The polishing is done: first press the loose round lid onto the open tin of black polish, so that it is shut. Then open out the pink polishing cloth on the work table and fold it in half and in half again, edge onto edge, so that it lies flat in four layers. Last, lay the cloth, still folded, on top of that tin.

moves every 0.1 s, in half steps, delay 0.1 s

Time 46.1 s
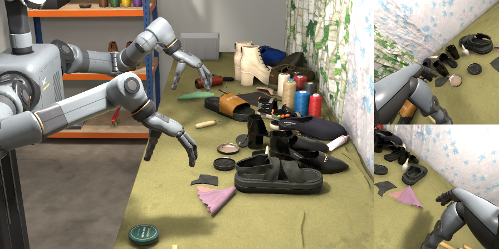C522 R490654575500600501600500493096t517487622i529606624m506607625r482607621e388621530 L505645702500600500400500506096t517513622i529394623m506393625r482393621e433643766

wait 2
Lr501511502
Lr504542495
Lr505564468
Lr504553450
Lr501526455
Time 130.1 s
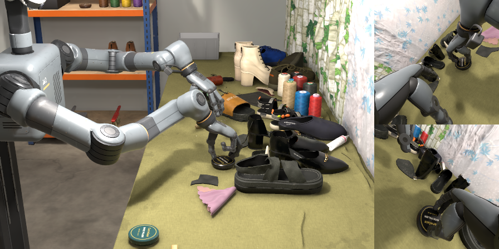C522 R531692657499600499598501518039t517520623i526574625m506575624r487540566e447648585 L516667701500600500408500540096t517513622i529394623m506393625r487460566e428640770

Ri500502500r500500501
R500504500t500499500
hold
hold
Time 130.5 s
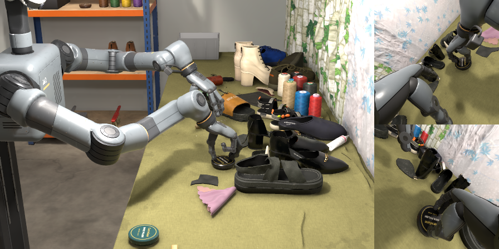C522 R531692658499600499598501518042t517517623i526576625m506576624r487540567e447648585 L516667701500600500408500540096t517513622i529394623m506393625r487460566e428640770

hold
R500504500
R500508500
R498512500
R498516500
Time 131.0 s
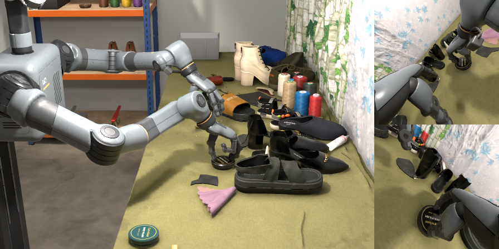C522 R531693658500600499598500518042t517517623i526576624m506576624r487540567e446649585 L516667701500600500408500540096t517513622i529394623m506393625r487460566e428640770

R498522498
R498528498
R500532498
R500536498
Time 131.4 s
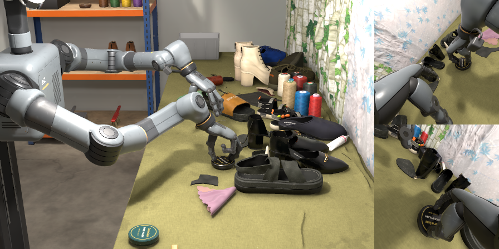C522 R531693658500600500598500518042t517517623i526575624m506575624r487540567e446649586 L515667701500600500408500540096t517513622i529394623m506393625r487460566e428640770

R498538498t500501501i500501501
Rm500501501
Ri500502501
Rm500501501
hold
R500536498t501497501i501506500m500505500
R500526498m500506500
R498510498498502502500i501507500
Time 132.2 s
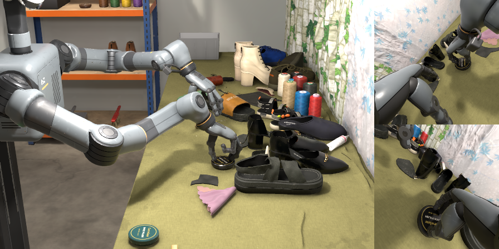C522 R531693658500600500598500518042t517517624i526576625m506577624r487540567e446649586 L515667701500600500408500540096t517513622i529394623m506393625r487460566e428640770

R499490496t501495500i501507500m500505500
R497474490500508500500t500505500i499494500m500494500
R493462479500516498500t500507499i499488500m500488500
R484470466500524498500t499507499
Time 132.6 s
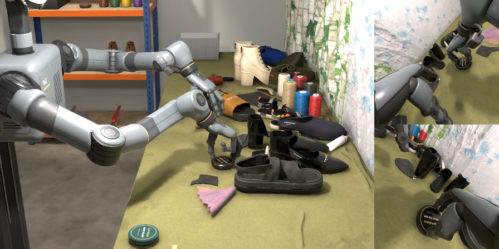C522 R530690656499600499599501513044t517517624i526578625m506578625r487540567e446648584 L516667701500600500408500540096t517513622i529394623m506393625r487460566e428640770

R482484457500530500500t500505500i500495500m500495500
R481490449500536500500t500503500i500497500m500496500
R479492447498538500500i500498500e489502474
R479492447498536502500m500498500
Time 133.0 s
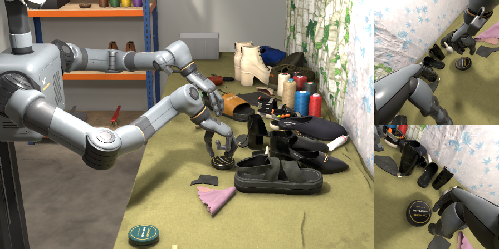C522 R526686646500600500599500489029t517524624i525569625m506569625r487540567e444650578 L516667701500600500408500540096t517513622i529394623m506393625r487460566e429640770

R477492448500536502500t500509498i500495499m500495499r500500498
R479492449500538500500t500502500i500499500m500499500r500500499
R479492447500538500500t500507499i500496499m500496499r500500499
R479494447500536502500t500497501i500502501m500502501r500500501
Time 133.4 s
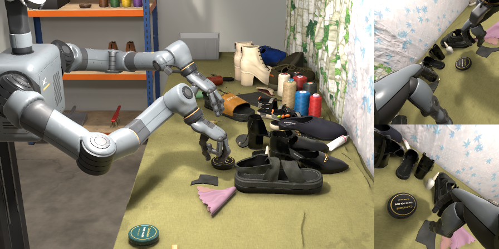C522 R521684634499600500592501461020t517529623i525565624m506565624r487540566e441652574 L516667701500600500408500540096t517513622i529394623m506393625r487460566e429640770

R479494449498536502500i500502500m500502500
R478502451498532502500
R482512457500524500500i500501500m500501500e487504480
R485524464500514500500e483506477
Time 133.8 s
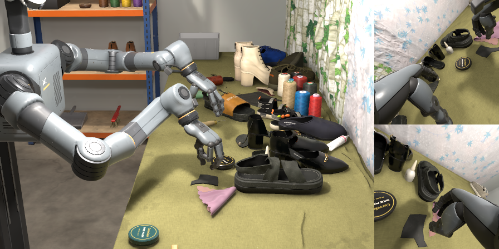C522 R517684623499600500579501439024t517527624i525567624m506567624r487540566e438653570 L516667701500600500408500540096t517513622i529394623m506393625r487460566e429640770

R488534468500506502500
R489534474
R492526483498500500500
R495514491
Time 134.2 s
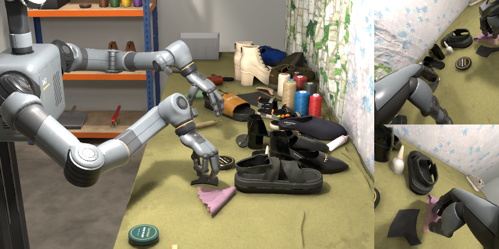C522 R514691617498600500577501436025t517526624i525567625m506567625r487540567e434656566 L516667701500600500408500540096t517513622i529394623m506393625r487460566e428640770

R500504498
hold
R500500500
hold
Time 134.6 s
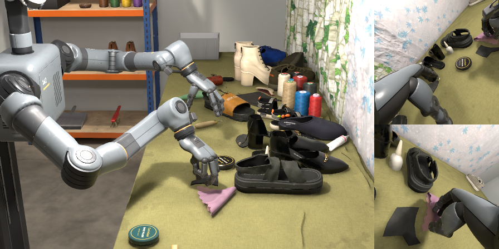C522 R514692616499600499577501436025t517526624i525567625m506567625r487540567e434656566 L516667701500600500408500540096t517513622i529394623m506393625r487460566e428640770

R500504502
R499514508
R499522510
R499528508
R499528504
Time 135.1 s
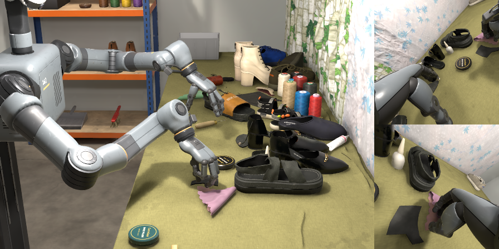C522 R514695618499600499577501436025t517526624i525567625m506567625r487540567e433658567 L516667701500600500408500540096t517513622i529394623m506393625r487460566e428640770

R500522502
R500512500
hold
hold
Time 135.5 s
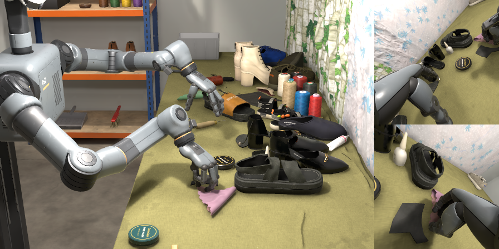C522 R514698618499600499577500436025t517526624i525567625m506567624r487540567e433658568 L516667701500600500408500540096t517513622i529394623m506393625r487460566e429640770

Rt500501500
R500510500502500502500t500504500i500498500m500498500
Rt500506500i500495500m500496500
R498512502m500496500
Rt500507499i500495500m500495500
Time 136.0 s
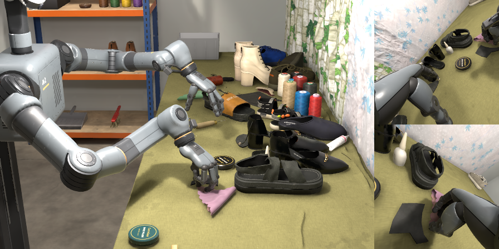C522 R514698618499600500576501436021t516528624i525565625m506564624r487540567e433658568 L516667701500600500408500540096t517513622i529394623m506393625r487460566e428640770

Rt501507499i500499499m500495500
Rt501507499m500495500
Rm500495500
Rt500505500i500501500m500499500
Rt500505500
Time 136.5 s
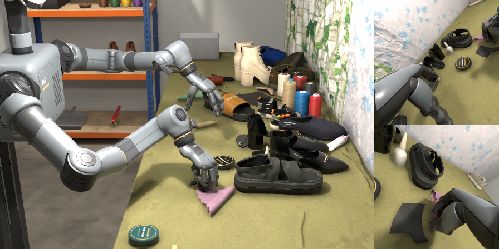C522 R514698618499600500577500436013t516533624i525565624m506561625r487540567e433658568 L516667701500600500408500540096t517513622i529394623m506393625r487460566e428640770

Rt500505500
R500510500t500507500
R500504500t501507498i500498500m500497499
R500492498t502520493i499491498m500490496r500500498
R503468496500496500500t504530486i499485495m500485493r500500497
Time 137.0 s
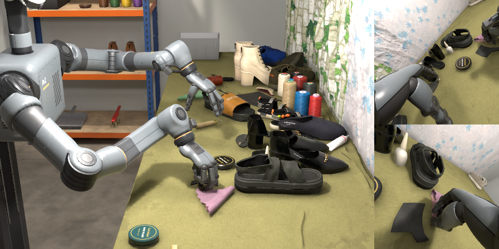C522 R514698618498600500577501436003t517542623i525563624m506558624r487540566e433658568 L516667701500600500408500540096t517513622i529394623m506393625r487460566e428641770

R507440495500490498500t504527486i499485495m500486493e510472485
R511422491500480500500r500500497
R516410486498470500500i499489496r500500497
R516412486498462500500
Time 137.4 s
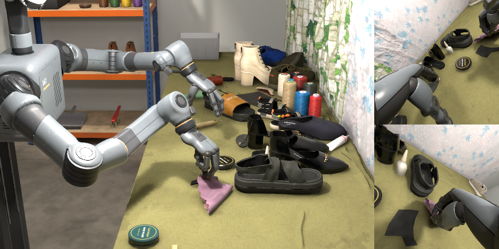C522 R516682616499600499585501448000t517545621i525560623m506557623r487540562e435651563 L516667701500600500408500540096t517513622i529394623m506393625r487460566e429641770

R510420489500460500500m500486494r500500497
R498430498502454500500
R487438506500448500500r500501497e484468466
R481444509500446500500t503524487i499488496e482468465
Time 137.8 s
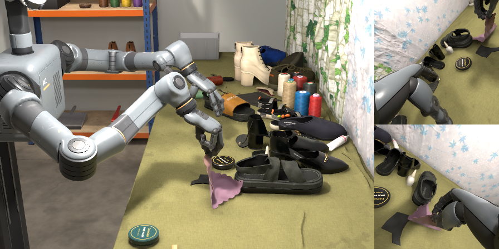C522 R516666616499600499598501480000t518545621i525560623m506557624r487541559e433644557 L516667701500600500408500540096t517513622i529394623m506393625r487460566e429640770

R478446511500446500500r500501498
R476448511502444500500r500501498
R478450511502444502500t503525487
R481460509500444502500r500501499
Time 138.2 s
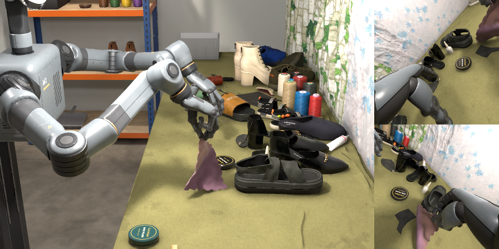C522 R511654618499600499597501523000t518545622i525560623m506556624r487542557e430638551 L516667701500600500408500540096t517513622i529394623m506393625r487460566e429641770

R485468506500444500500m500487493
R490480503500444502500
R492488501500444502500
R494492501502444500500t503525487
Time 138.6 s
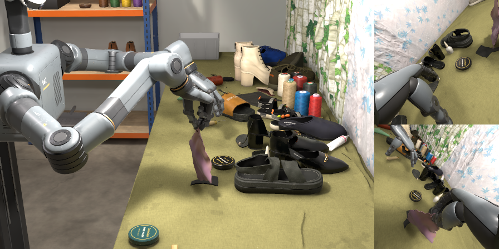C522 R509649619499600499579502561000t518545622i525560624m506556624r486543556e429636550 L516667701500600500408500540096t517513622i529394623m506393625r487460566e429641770

R494492501502444500500
R492492501500444502500
R492492501500446502500i499487495m500486493
R494494501500456500500
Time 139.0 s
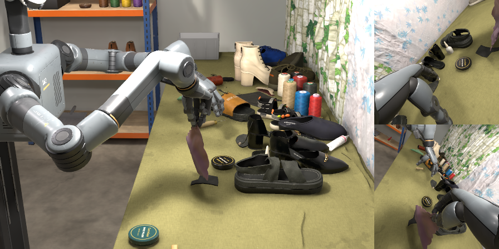C522 R507647620499600499547501588000t518546622i525560624m506556624r486543556e431635552 L516667701500600500408500540096t517513622i529394623m506393625r487460566e429640770

R496496499500468500500
R498496500500484500500
hold
hold
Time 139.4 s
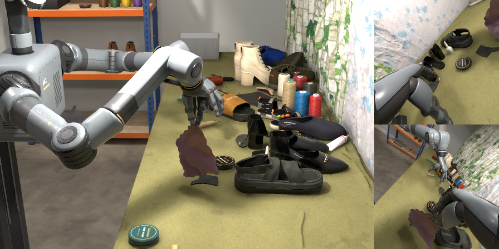C522 R507646620499600500533501594000t518546622i525560624m506556624r486543556e433635553 L516667701500600500408500540096t517513622i529394623m506393625r487460566e429641770

hold
hold
hold
hold
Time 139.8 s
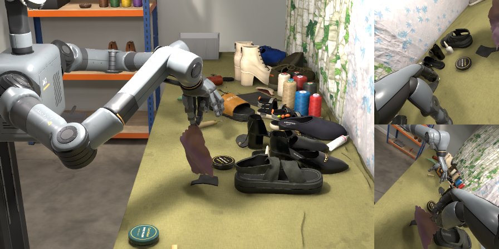C522 R507646620499600499534501594000t518546622i525560624m506556624r486543556e433635553 L516667701500600500408500540096t517513622i529394623m506393625r487460566e429641770

hold
hold
hold
hold
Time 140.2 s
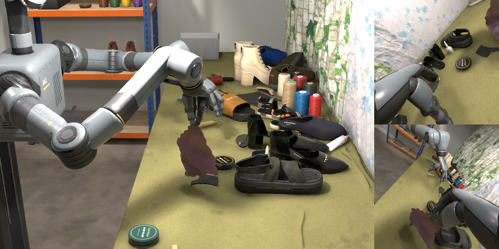C522 R507646620499600499534501594000t518546622i525560624m506556624r486543556e433635553 L516667701500600500408500540096t517513622i529394623m506393625r487460566e429641770

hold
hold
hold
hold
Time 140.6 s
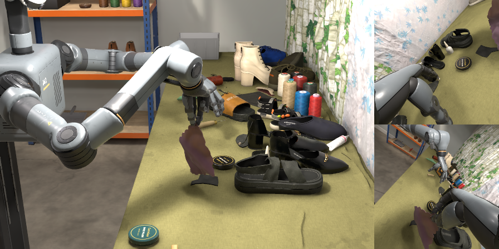C522 R507646620499600499534501594000t518546622i525560624m506556624r486543556e433635553 L516667701500600500408500540096t517513622i529394623m506393625r487460566e429641770

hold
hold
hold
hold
